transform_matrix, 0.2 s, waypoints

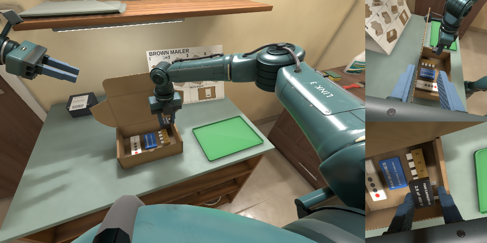R 538 -99 128, 1 1 -100, 0 -100 -1, 37. L 607 154 342, 0 -82 -57, -100 0 0, 37. Base. Head -18 45. Camera 107 -25 563, 67 -22 -71, -31 -95 0
right matrix: 1.000 -0.001 0.006 0.538 -0.001 -1.000 0.010 -0.099 0.006 -0.010 -1.000 0.128; gripper: 0.037
left matrix: -0.004 -1.000 -0.001 0.607 -0.572 0.003 -0.820 0.154 0.820 -0.003 -0.572 0.342; gripper: 0.037
base: 0.000 0.000 0.000
head: -0.316 0.785

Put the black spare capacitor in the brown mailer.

right matrix: 1.000 -0.002 0.010 0.544 -0.003 -1.000 0.014 -0.044 0.010 -0.014 -1.000 0.120; gripper: 0.018
left matrix: -0.004 -1.000 -0.001 0.607 -0.571 0.003 -0.821 0.154 0.821 -0.003 -0.571 0.342
head: -0.313 0.785
